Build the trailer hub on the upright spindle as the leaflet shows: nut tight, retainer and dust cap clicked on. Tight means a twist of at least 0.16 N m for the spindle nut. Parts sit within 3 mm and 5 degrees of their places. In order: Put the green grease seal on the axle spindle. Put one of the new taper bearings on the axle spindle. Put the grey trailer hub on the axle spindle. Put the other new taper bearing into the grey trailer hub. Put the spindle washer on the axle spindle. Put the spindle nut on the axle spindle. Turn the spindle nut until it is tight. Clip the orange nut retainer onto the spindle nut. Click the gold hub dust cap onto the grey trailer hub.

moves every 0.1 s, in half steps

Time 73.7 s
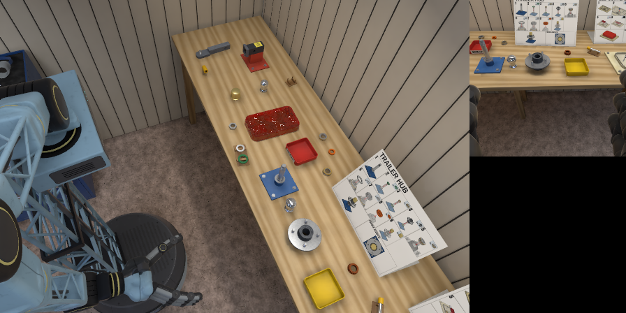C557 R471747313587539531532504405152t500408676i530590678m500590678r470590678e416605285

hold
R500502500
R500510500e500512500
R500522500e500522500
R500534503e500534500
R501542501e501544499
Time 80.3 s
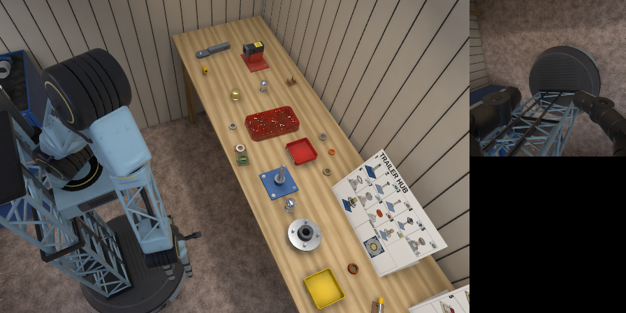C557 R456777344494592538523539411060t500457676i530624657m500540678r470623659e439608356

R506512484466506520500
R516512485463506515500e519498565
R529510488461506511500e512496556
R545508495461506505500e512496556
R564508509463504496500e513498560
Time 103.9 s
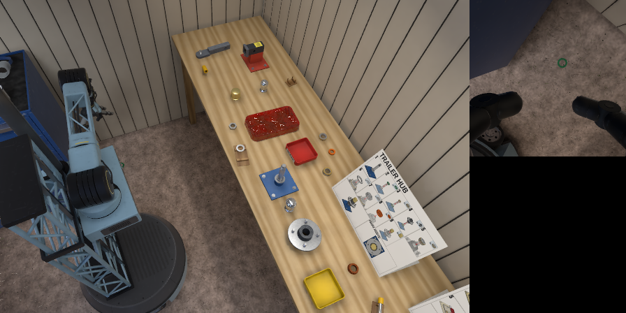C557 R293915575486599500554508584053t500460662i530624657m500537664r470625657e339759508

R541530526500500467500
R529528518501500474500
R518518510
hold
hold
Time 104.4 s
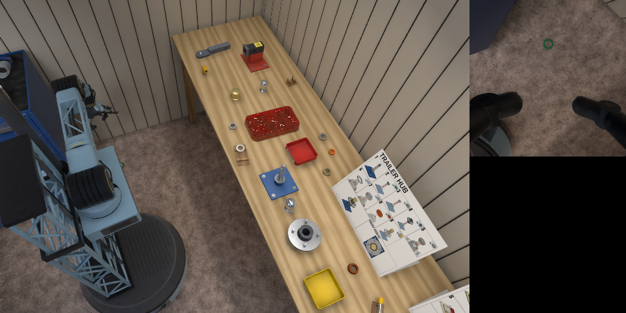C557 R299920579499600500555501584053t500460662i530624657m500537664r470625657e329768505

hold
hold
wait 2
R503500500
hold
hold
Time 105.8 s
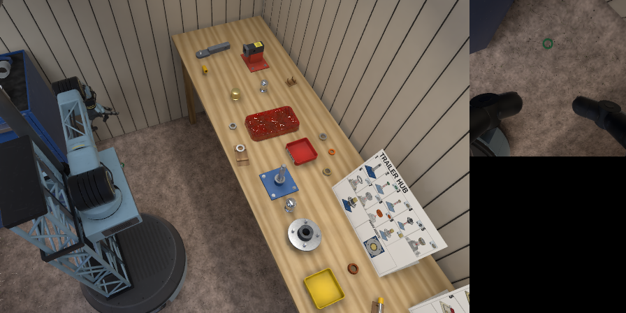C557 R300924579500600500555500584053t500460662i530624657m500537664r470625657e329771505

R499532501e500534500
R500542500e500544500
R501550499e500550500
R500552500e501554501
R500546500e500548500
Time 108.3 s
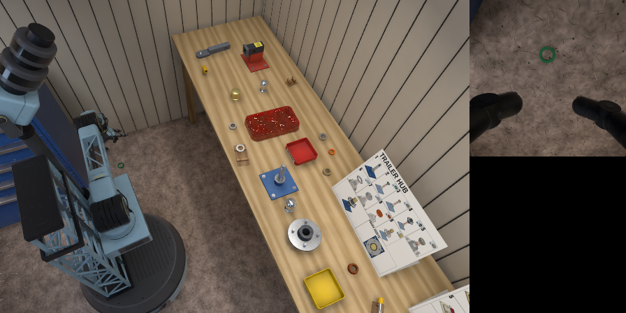C557 R299984579500600500555500584053t500460662i530624657m500537664r470625657e329831505

R500550500e500552500
R500546500e500548500
R500544500e500546500
R501546499e500546500
R501548499e500550500
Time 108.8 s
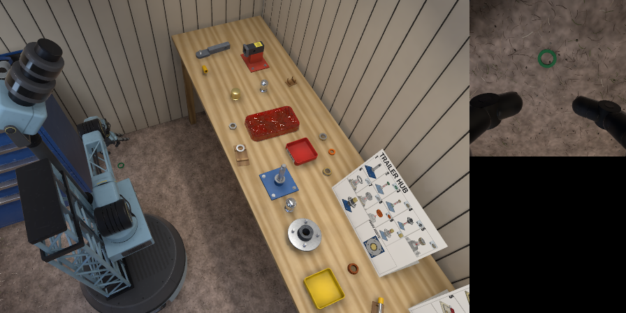C557 R299997579500600500555500584053t500460662i530624657m500537664r470625657e329844505

R500546500e500548500
R500548500e500550500
R500546500e500548500
R500546500e499546499
R500546500e499546499
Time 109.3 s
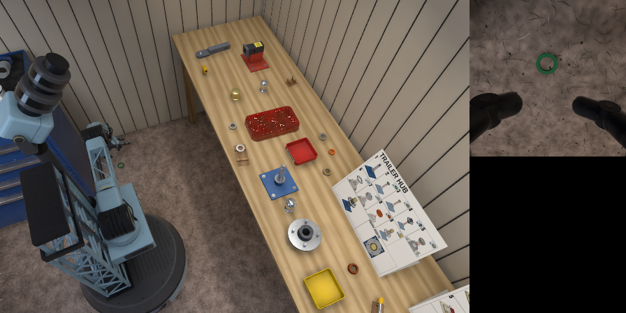C557 R299999579500600500555500584053t500460662i530624657m500537664r470625657e329857505

R500542500e500544500
R500538500e500540500
R500530500e500532500
R500526500e500524503
R500518500
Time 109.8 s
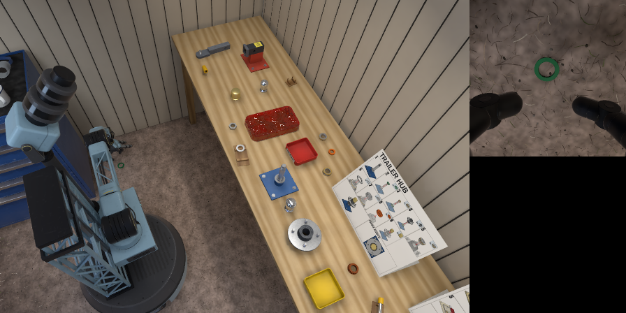C557 R299999579500600500555500584053t500460662i530624657m500537664r470625657e329866505

R499510501
Re500508500
hold
hold
hold
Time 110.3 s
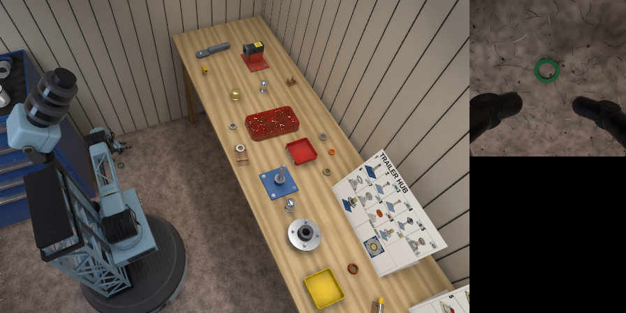C557 R299999579500600500555500584053t500460662i530624657m500537664r470625657e329868505

hold
R500502500
R500510500
R500528500e500528500
R501544499e500544500
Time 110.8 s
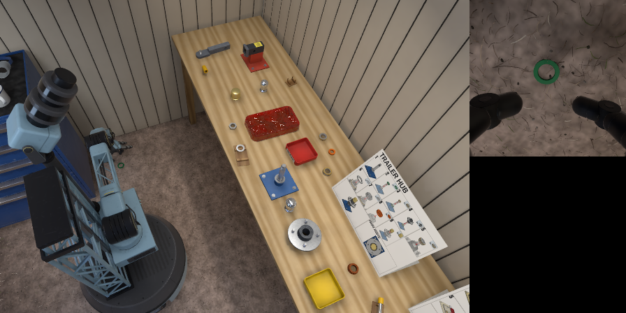C557 R299999579500600500555500584053t500460662i530624657m500537664r470625657e329870505

R501552499e500552500
R500546500e500546500
R500538500e500540500
R500524500e500526500
R500510500
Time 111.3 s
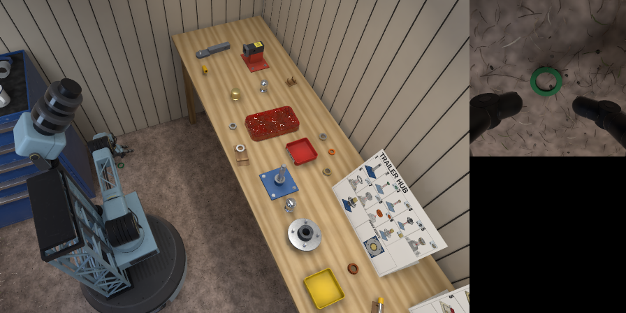C557 R299999579500600500555500584053t500460662i530624657m500537664r470625657e329881505

hold
hold
hold
hold
R500520500
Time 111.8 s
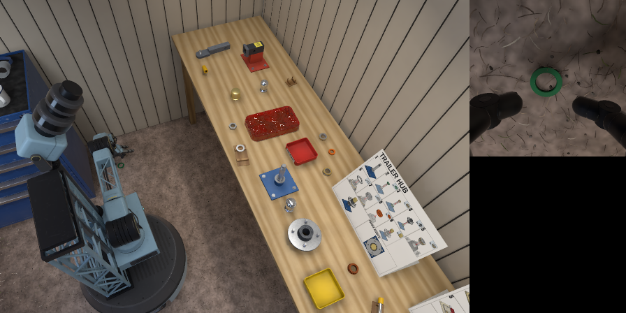C557 R299999579500600500555500584053t500460662i530624657m500537664r470625657e329881505

R500542497500502500500
R500558494
R499554499
R501546499501500499500
R501532499
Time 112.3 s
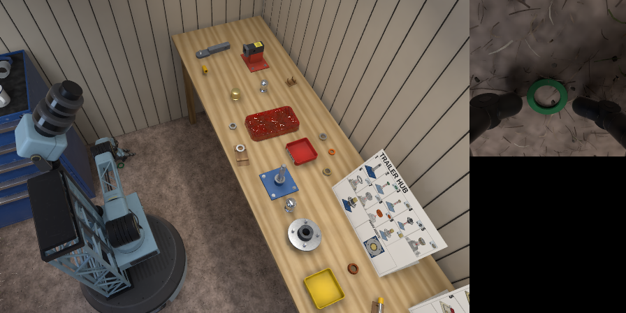C557 R299999578500600499556500583053t500460662i530624657m500537664r470625657e329894504

R500514500
hold
hold
Rt500504496m500497496
R500502500t500505496m500495496
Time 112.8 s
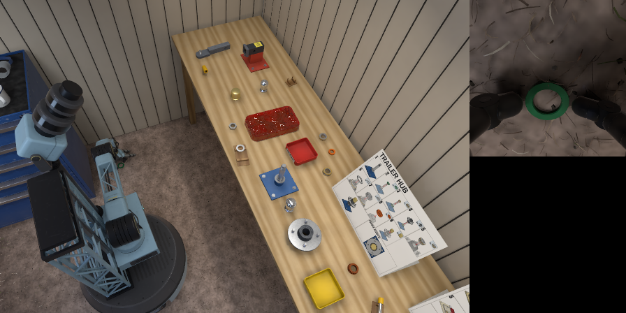C557 R299999578500600500556500583050t500462660i530624657m500536662r470625657e329896504

hold
Rm500496499
Rm500495499
Rt500501500m500495500
Rt500502501m500495500
Rt500498501m500499500
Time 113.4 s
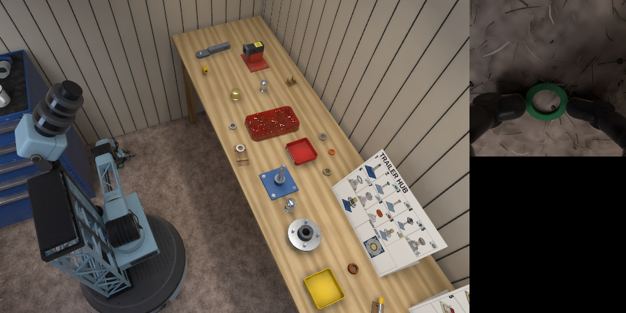C557 R299999578500600500556500583041t500465658i530624657m500529661r470625657e329896504

Rt500501500i500498502m500497498r500499501
Ri500494505m500495498r500496504
Rt500502499i500493506m500495498r500493506
Rt500503498i500492506m500494498r500492507
R497500500i500492506m500493498r500492506
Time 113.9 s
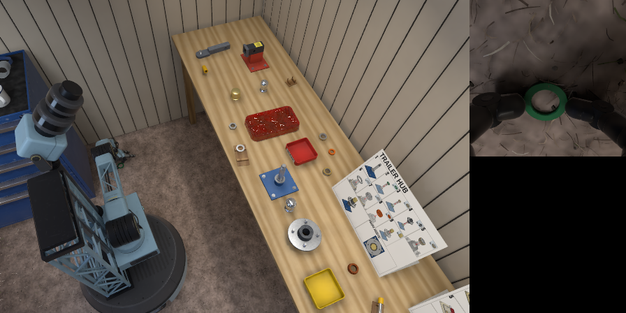C557 R299999578500600500556500583041t500464658i530617663m500529660r470618663e329896504

Rt500504498i500492506r500492506
Ri500492505m500493497r500493505
Rt500505498i500492505m500493497r500492505
R501496499i500492505r500492505
R501492499i500492505r500492505
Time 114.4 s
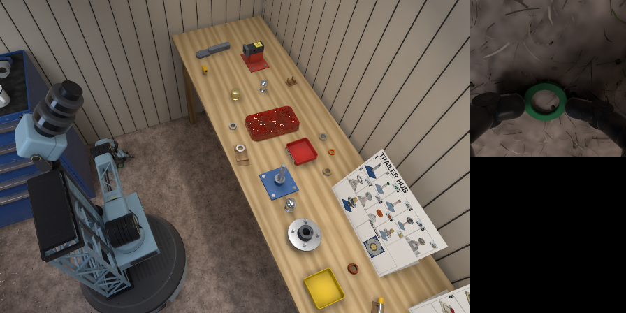C557 R299999578501600501556499583041t500464658i530609669m500528660r470609669e328895504

R500484497i500492505r500492505
R500474500i500492505r500492504
R499464501i500491504
R501456501i500493503r500496502
R500464500i500495502r500495502
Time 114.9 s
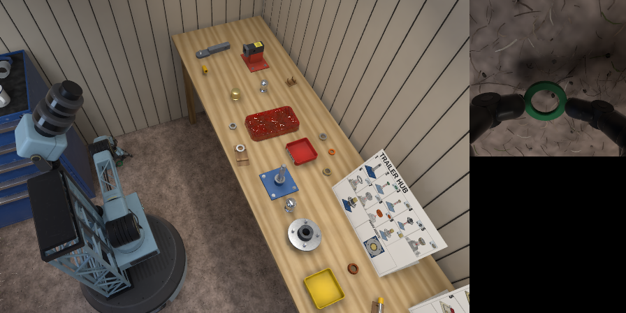C557 R299999578500600500556499583041t500464658i530596675m500528660r470600674e328888504

R500480500
hold
hold
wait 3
R500498503
hold
